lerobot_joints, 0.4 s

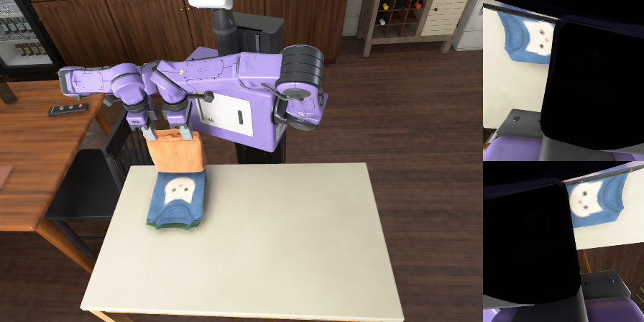R joints 105 56 111 133 -3 -140 26, 293 -163 222, -6 -2 -100, 92 38 -6, 7. L joints 148 11 79 113 -7 -87 44, 250 -59 221, -5 -2 -100, -92 -38 6, 6. Torso joints 602. Base. Camera 776 441 894, -55 -34 -76, -43 90 -9
{"right_j1.pos": 105.2, "right_j2.pos": 55.6, "right_j3.pos": 111.0, "right_j4.pos": 133.4, "right_j5.pos": -2.7, "right_j6.pos": -139.6, "right_j7.pos": 26.4, "right_grip.pos": 7, "left_j1.pos": 147.6, "left_j2.pos": 10.9, "left_j3.pos": 78.7, "left_j4.pos": 113.0, "left_j5.pos": -7.0, "left_j6.pos": -86.7, "left_j7.pos": 44.3, "left_grip.pos": 7, "t1.pos": 601.5, "forward.pos": 0.0, "left.pos": 0.0, "turn_left.pos": 0.0}

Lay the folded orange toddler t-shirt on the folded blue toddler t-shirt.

{"right_j1.pos": 103.4, "right_j2.pos": 49.5, "right_j3.pos": 106.4, "right_j4.pos": 125.1, "right_j5.pos": -1.5, "right_j6.pos": -143.6, "right_j7.pos": 27.2, "right_grip.pos": 0, "left_j1.pos": 140.6, "left_j2.pos": 14.8, "left_j3.pos": 76.1, "left_j4.pos": 111.3, "left_j5.pos": -7.6, "left_j6.pos": -87.9, "left_j7.pos": 39.8, "left_grip.pos": 0, "t1.pos": 601.6, "forward.pos": 0.1, "left.pos": 0.0, "turn_left.pos": 0.0}
